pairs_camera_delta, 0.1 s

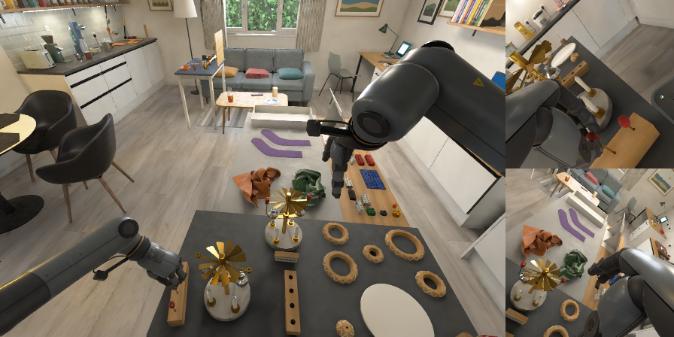R 175 9 487, 0 79 62, 17 -61 78, 96, tips 17 -13 122, 29 106 123, 6 107 125, -18 107 121. L -238 334 661, 5 79 61, -98 -6 17, 7, tips 17 -34 123, 24 -57 124, 6 -56 124, -13 -40 61. Base. Camera 791, 0 -79 -62

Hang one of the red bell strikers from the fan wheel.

R: position x=+0 y=+0 z=+0 | L: position x=+3 y=-29 z=-22 rotation rx=-0.1 ry=+0.4 rz=+0.3 grip=-7 thumb thumb_x=+2 thumb_y=-14 thumb_z=-4 index index_x=-1 index_y=+7 index_z=-3 middle middle_x=+0 middle_y=+7 middle_z=-4 ring ring_x=+0 ring_y=+0 ring_z=-2 | base forward=+0 left=+0 turn_left=+0.0
